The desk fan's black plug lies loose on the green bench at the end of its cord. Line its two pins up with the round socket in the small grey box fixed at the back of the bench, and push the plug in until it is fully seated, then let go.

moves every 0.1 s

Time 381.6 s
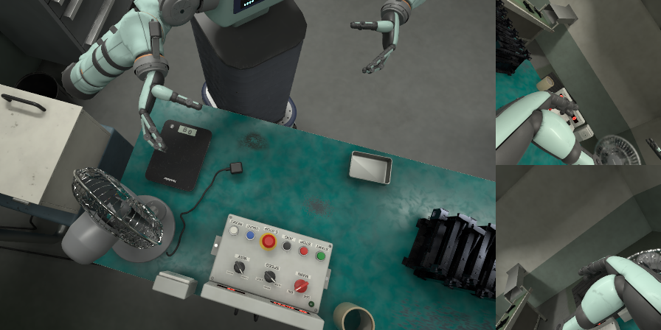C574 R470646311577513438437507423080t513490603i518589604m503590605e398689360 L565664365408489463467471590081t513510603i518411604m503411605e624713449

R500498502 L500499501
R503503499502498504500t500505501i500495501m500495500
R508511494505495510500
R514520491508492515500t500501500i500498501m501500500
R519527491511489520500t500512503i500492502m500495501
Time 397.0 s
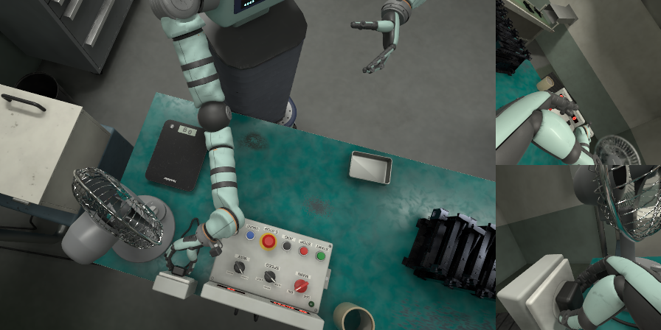C574 R453743245476552418404501528037t511513604i516563605m504563605e478717348 L565664365408489463467470590081t513510603i518411604m503411605e624713450

Rt502487500i501515500m500514500
Rm500512500
Rt501495501i501506500m500506500
hold
Ri501500500
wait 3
R499498502
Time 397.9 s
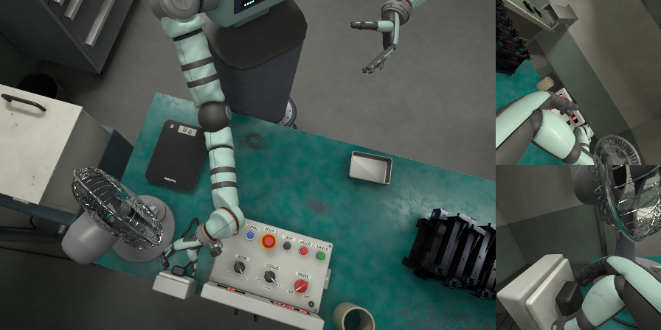C574 R453743245476552418404501528062t513502605i518576605m504576605e478717348 L565664365408489463467470590081t513510603i518411604m503411605e624713450

R500497505
R502496509500500499500
R506494514
R509493518
R513491522
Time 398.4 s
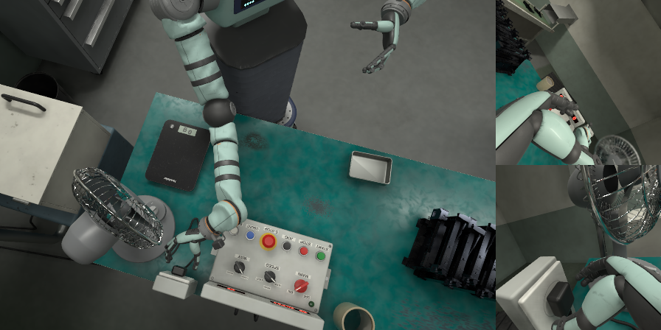C574 R456741249477553418404502528062t513502605i518576605m504576605e481722354 L565664365408489463467470590081t513510603i518411604m503411605e624713450

R518490523
R520489523
R520490521
R518491518e507505511
R515493514e500505507
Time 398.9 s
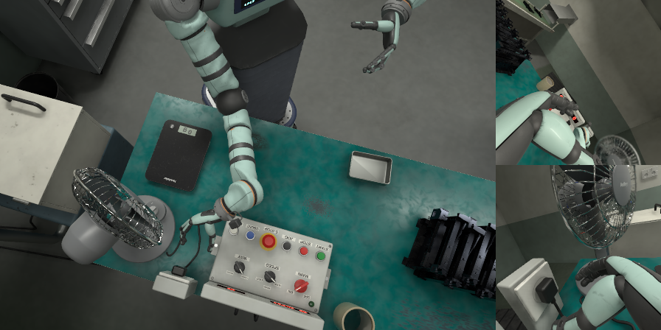C574 R467736262477552418404502528062t513502605i518576605m504576605e489727364 L565664365408489463467470590081t513510603i518411604m503411605e624713449

R508496508e500503503
R502498503
R500499501
hold
hold
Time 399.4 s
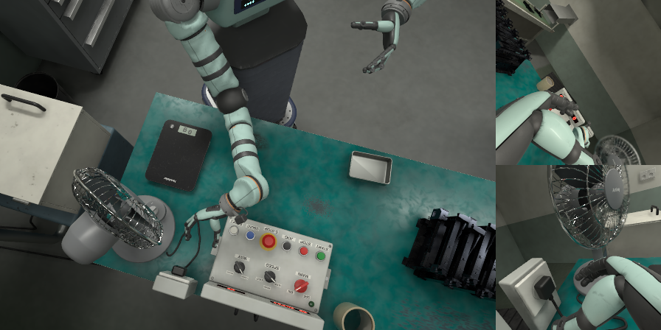C574 R469735264477552418404501528062t513502605i518576605m504576605e489728365 L565664365408489463467470590081t513510603i518411604m503411605e624713449

R499498501
hold
hold
hold
hold
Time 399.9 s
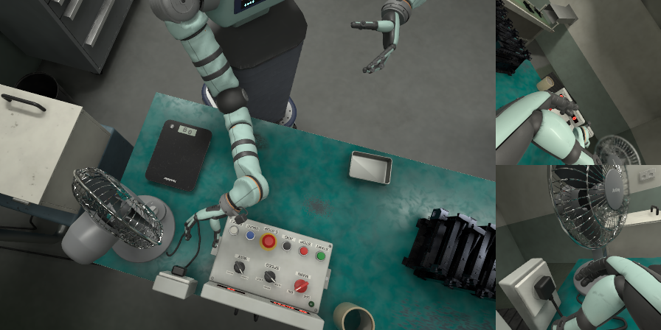C574 R469735264477552418404501528062t513502605i518576605m504576605e489728365 L565664365408489463467470590081t513510603i518411604m503411605e624713449

done
